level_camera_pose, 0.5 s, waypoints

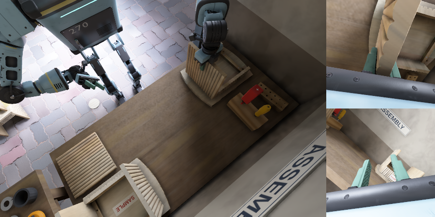R -382 741 387, 78 -24 -58, -49 -82 -31, 44. L 153 671 445, 0 100 -1, 80 0 60, 18. Base. Camera 880, -6 94 33, 100 6 0
R404685347578476442451418469044 L538668361500600499580500560018 B500500500

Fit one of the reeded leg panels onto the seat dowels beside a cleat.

L538669361500600499580500560000
